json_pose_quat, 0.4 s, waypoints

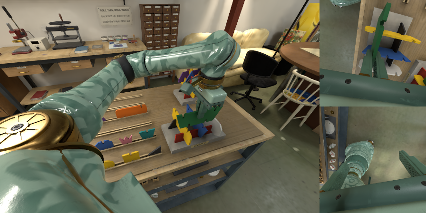R 354 -290 293, 0 0 -100, 0 -100 0, 110. L 436 187 217, 0 1 -100, 45 89 1, 5. Base. Head 46 41. Camera 118 60 523, 52 54 -66, 72 -69 0
{"right": {"position": [0.354, -0.290, 0.293], "rotation": [0.000, 1.000, 0.000, 0.000], "gripper": 0.110}, "left": {"position": [0.436, 0.187, 0.217], "rotation": [0.000, 0.232, 0.973, 0.004], "gripper": 0.005}, "base": [0.000, 0.000, 0.000], "head": [0.803, 0.715]}

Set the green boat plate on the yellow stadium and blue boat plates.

{"left": {"position": [0.439, 0.185, 0.201], "rotation": [0.001, 0.237, 0.972, 0.001], "gripper": 0.000}, "base": [0.000, 0.000, -0.001]}
